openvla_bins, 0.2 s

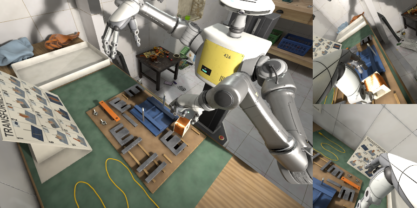R -112 -203 557, -3 67 74, -75 48 -46, 104, tips 9 -10 133, 25 112 135, 7 113 135, -11 113 131. L 114 49 615, -3 67 74, 81 45 -38, 61, tips 12 -12 134, 26 -90 135, 6 -89 135, -11 -43 71. Base. Camera 602, 3 -67 -74

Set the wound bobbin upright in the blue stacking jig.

128 128 128 128 128 128 255 128 128 128 128 128 128 128 128 128 128 128 128 128 128 129 128 128 128 151 128 128 128 128 128 128 128 128 128 128 128 128 128 128 128
